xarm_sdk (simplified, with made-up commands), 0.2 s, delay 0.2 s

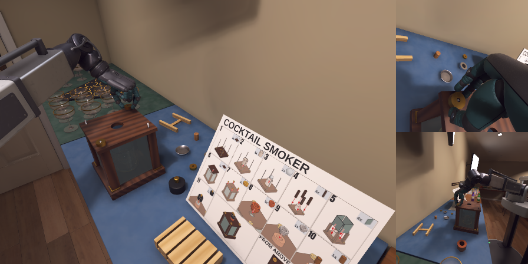R 673 213 1083, 0 0 -100, 63 -78 0, 25, tips 15 25 122, 23 66 122, 5 64 123, -8 29 65, -17 31 57. Base. Camera 251 -439 1457, 65 52 -56, 61 -79 -2
arm.set_servo_cartesian([673.0, 212.6, 1082.8, -179.9, 0.0, 38.7])
arm.set_gripper_position(226)
arm.move_thumb(14.5, 25.4, 121.6)
arm.move_index(23.3, 66.2, 122.3)
arm.move_middle(5.4, 64.2, 122.6)
arm.move_ring(-7.5, 28.5, 65.3)
arm.move_little(-17.0, 30.7, 56.8)
base.move(0.0, 0.0, 0.0)

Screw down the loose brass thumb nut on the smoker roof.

arm.set_servo_cartesian([672.9, 213.5, 1081.3, -179.7, 0.0, 89.1])
arm.set_gripper_position(284)
arm.move_thumb(13.7, 22.3, 120.9)
arm.move_index(23.3, 69.7, 122.3)
arm.move_middle(5.4, 69.6, 122.6)
arm.move_ring(-7.5, 28.5, 66.1)
arm.move_little(-16.8, 30.7, 59.4)
base.move(0.0, -0.1, 0.0)
